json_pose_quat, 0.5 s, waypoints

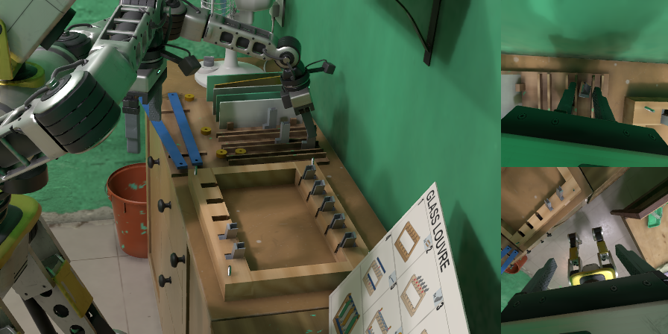R 278 -24 326, 0 0 -100, 0 -100 0, 110. L 511 564 69, 33 9 -94, 24 -97 -1, 32. Base. Camera 638 -1161 941, -13 86 -50, 98 18 5
{"right": {"position": [0.278, -0.024, 0.326], "rotation": [0.000, 1.000, 0.000, 0.000], "gripper": 0.110}, "left": {"position": [0.511, 0.564, 0.069], "rotation": [0.024, -0.978, -0.116, -0.171], "gripper": 0.032}, "base": [0.000, 0.000, 0.000]}

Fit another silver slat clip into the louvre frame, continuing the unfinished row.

{"left": {"gripper": 0.000}}
